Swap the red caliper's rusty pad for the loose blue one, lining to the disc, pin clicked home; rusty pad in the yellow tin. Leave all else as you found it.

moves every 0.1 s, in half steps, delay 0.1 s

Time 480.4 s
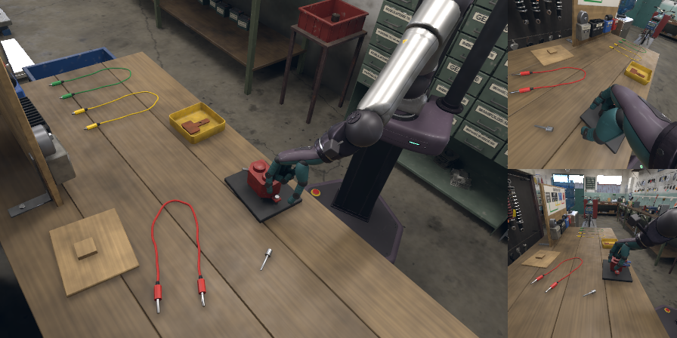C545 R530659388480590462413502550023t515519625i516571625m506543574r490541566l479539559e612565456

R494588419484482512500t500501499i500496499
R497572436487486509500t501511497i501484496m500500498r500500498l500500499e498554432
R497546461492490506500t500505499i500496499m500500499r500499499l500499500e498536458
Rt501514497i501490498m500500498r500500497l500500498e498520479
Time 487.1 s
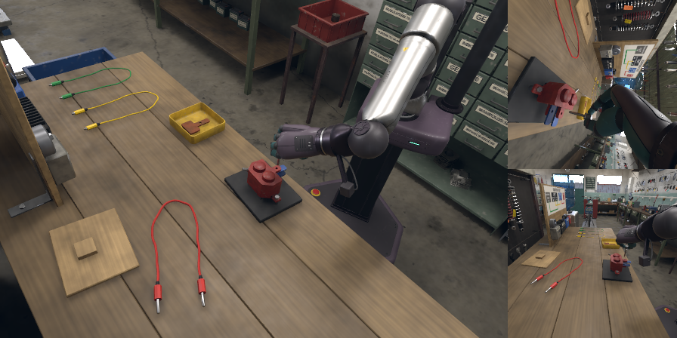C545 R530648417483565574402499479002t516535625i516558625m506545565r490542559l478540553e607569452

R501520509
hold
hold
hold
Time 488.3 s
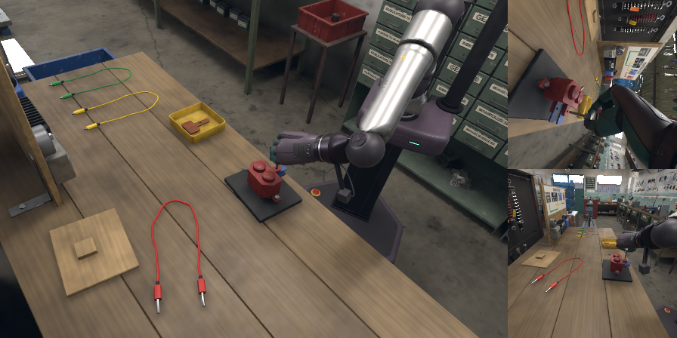C545 R531652418483563576402499478002t516535625i516558625m506545565r490542559l478540553e606570451

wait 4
R501502502
R499506502
R499510502
R499512502
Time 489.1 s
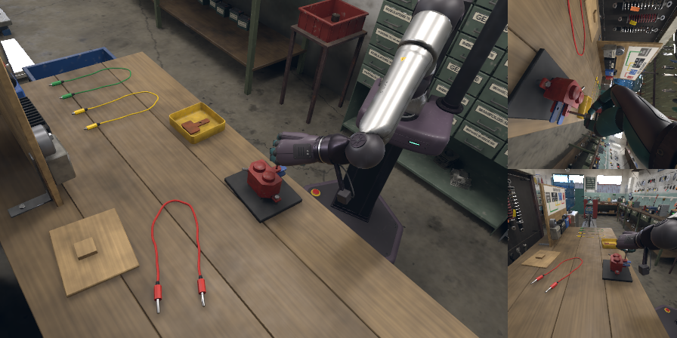C545 R531653418483563576402499478002t516535625i516558625m506545565r490542559l478540553e606571450

R501512502
R501510502
R499510502
R499512502
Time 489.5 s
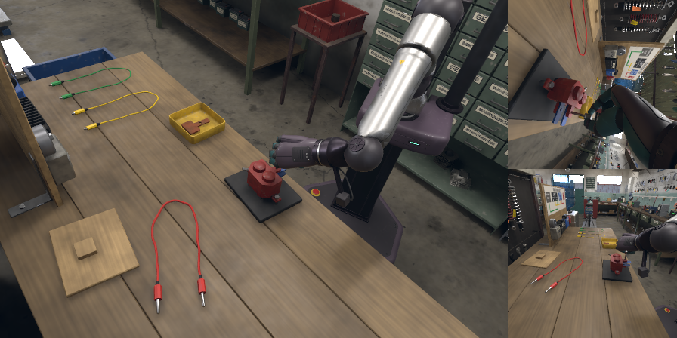C545 R531655418483563576402499478002t516535625i516558625m506545565r490542559l478540553e606571449

R499512502
R501512502t502506498i500495499l501500500
R501510502
hold
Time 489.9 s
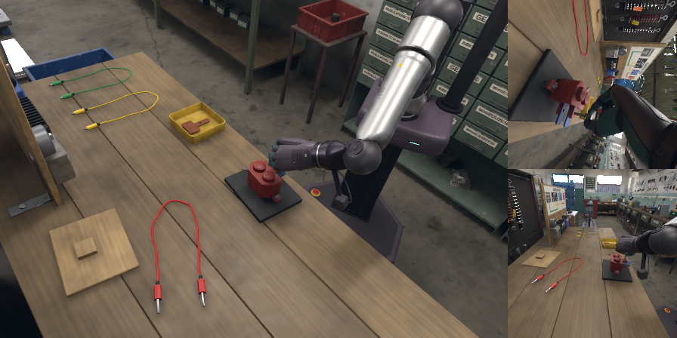C545 R530656418483563576402499478002t516535625i516558625m506545565r490542559l478540553e606572449

R499504502t502507498i501492498
R499498502t502508498i501491497m500500499r500501499l500501499
Rr500501498
Rm500500498l500501498
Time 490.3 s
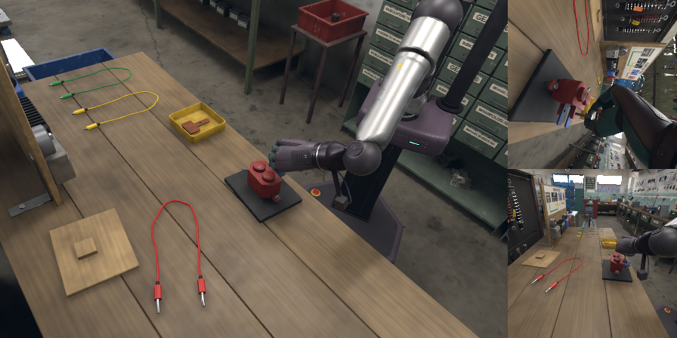C545 R530657418483563576402499478001t516535624i516558625m507545565r490542558l478541553e606572448

hold
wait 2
R499496502t501504499i501496499
R499492502496500501500t499500500i500499500
R499484504489504501500t500498500i500502500
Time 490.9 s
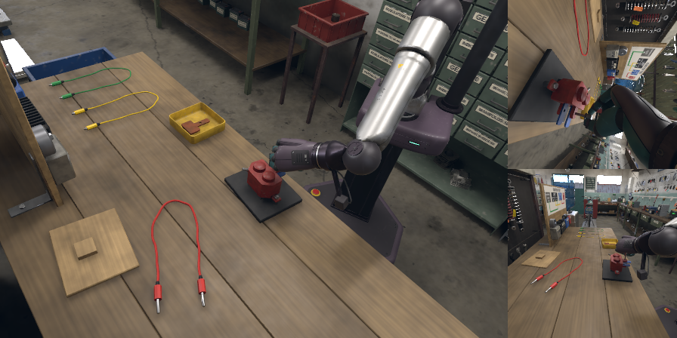C545 R530657418483563576402499478002t516534625i516558626m507545563r490543557l478542551e606572449

R498478506479510500500t500496500i499504500
R500472506471516499500t500494500i499507500m500500502r500499502l500499501
R502470507463520497500i499506500m500498504r500499504l501497503
R506474506461522498500t499497500m500499507l501498505
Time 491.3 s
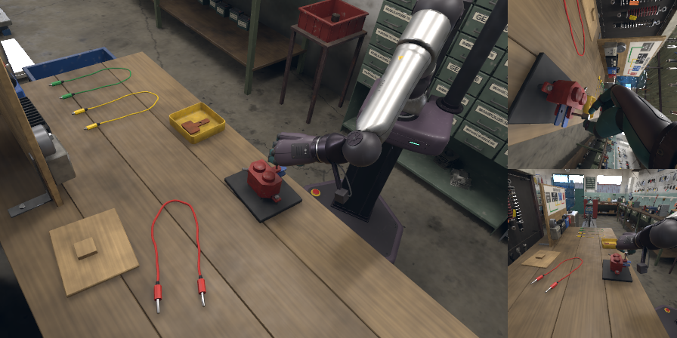C545 R530654418487572569401497485010t516529625i515564626m507545564r490542558l478541552e606568453

R512480508459522498500i500501500m500500505r500497504l500499503
R518488510459522498500t499500500m500500503r500498504l500500502
R520492510459522498500m500500502l500500502
R516496509458524500500m500500502r500500502
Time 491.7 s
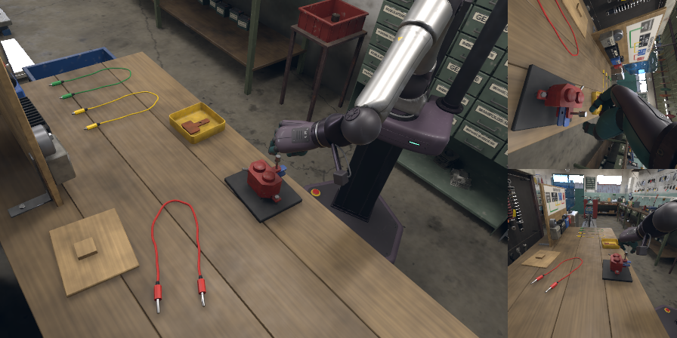C545 R532651418495585553400496496012t515528625i515566626m507544570r490539562l478539556e608565459

R510500507459524498500m500500502r500500502
R504504507461522498500m499500502l500500502
R502506507465518498500m499500502r500501501
R500512506475514499500m500500502r500501501
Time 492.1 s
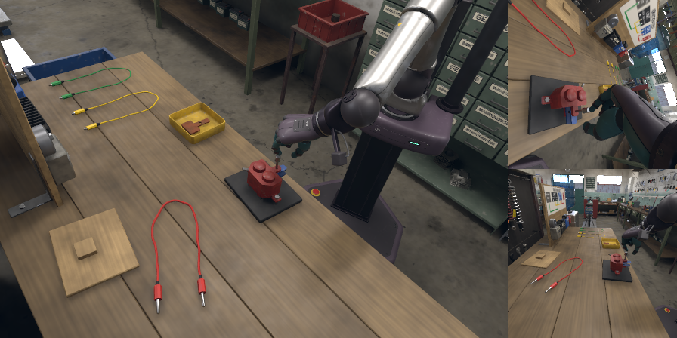C545 R535652419502596529401498512012t515528625i515566626m506543572r490539565l478539558e610561466

R499520504484508499500l501500501
R499530502
R501536502
R501536502
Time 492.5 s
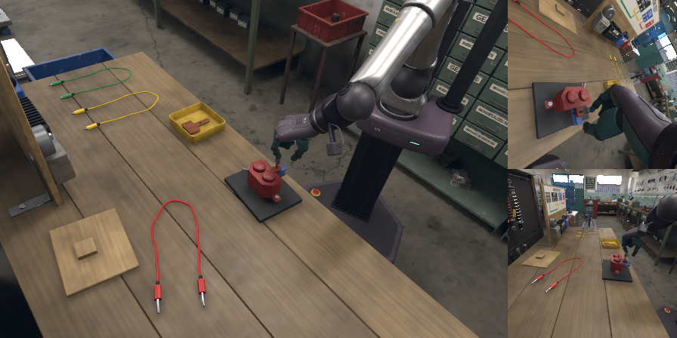C545 R534655418503598520401499517011t515528625i515564625m507543574r490540566l479539559e610560466

R503542503
R501534502
hold
Ri500503501
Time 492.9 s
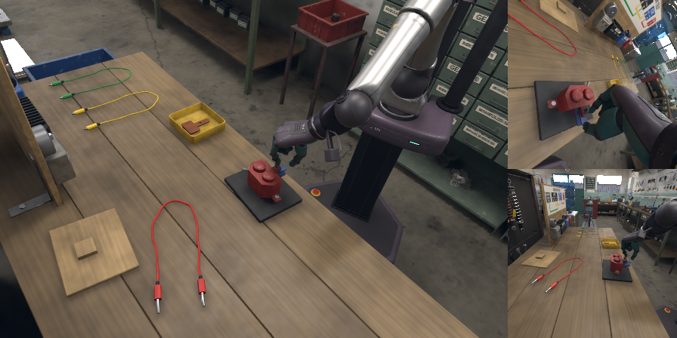C545 R534659418503598520401499517011t515528625i515564625m507543574r490540566l479539559e609561465

hold
hold
R503490503t500489500i500517501
R505462506i500520500
R510426509i500521500
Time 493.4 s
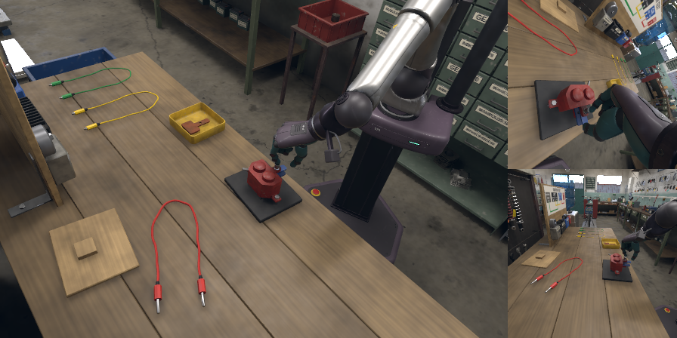C545 R535658418503598520401499517019t515523625i515571626m507543574r490540566l479539559e609561465

R518402516i500503499
R524404518i500496500
R524424518i500494500
R515452513i500496500
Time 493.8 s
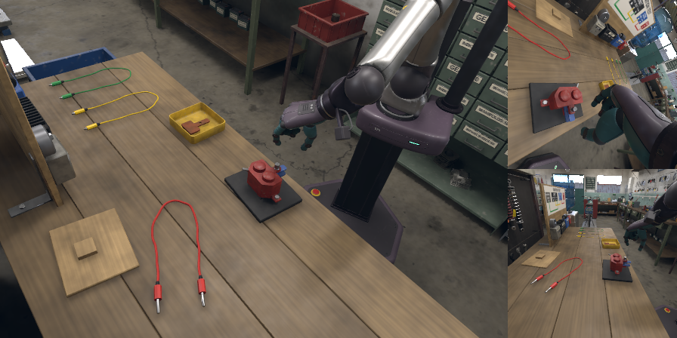C545 R538642421503598520401500517029t515517625i515579625m507543574r490540566l479539559e615557473

hold
hold
R501498502
hold
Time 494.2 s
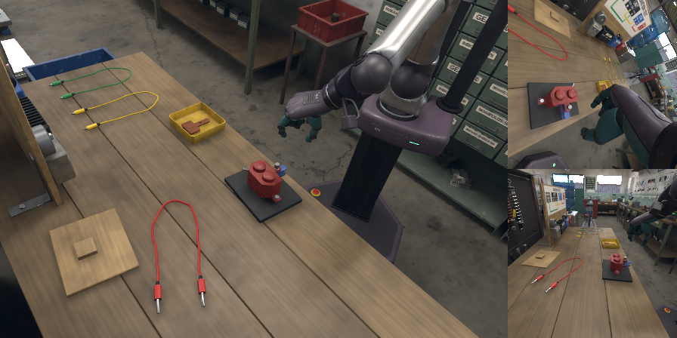C545 R539639422503598520401500517028t515517625i515577625m507543574r490540566l479539559e616556474

hold
hold
hold
R501500502
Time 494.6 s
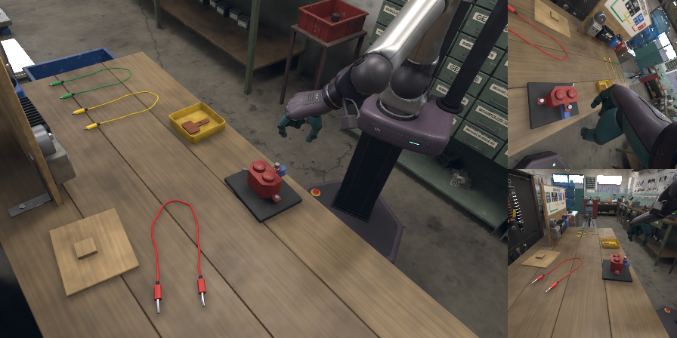C545 R539639422503598520401500517028t515517625i515577625m507543574r490540566l479539559e616556474

hold
hold
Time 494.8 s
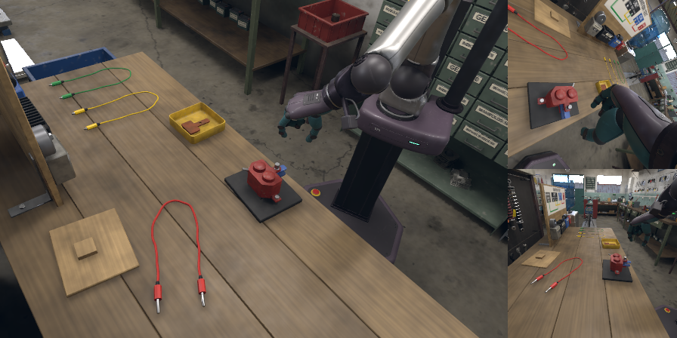C545 R539639422503598520401500517028t515517625i515577625m507543574r490540566l479539559e616556474

hold
hold
hold
hold
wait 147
done
